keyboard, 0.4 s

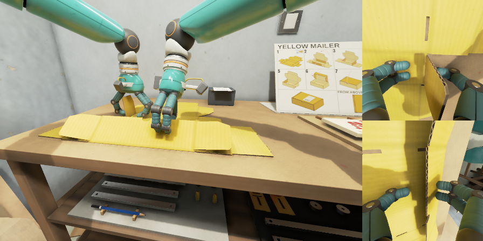R -38 143 311, -15 94 -31, -13 -33 -93, 48, tips 0 -33 131, 12 32 130, -12 31 130. L -175 156 474, -6 100 2, -98 -6 16, 46, tips 0 33 129, 12 -30 129, -12 -31 129. Base. Head 10 20. Camera 158, 0 34 94, 100 0 0

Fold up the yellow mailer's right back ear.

R> r25 s1 x12 L> z3 middle 0 -1 1
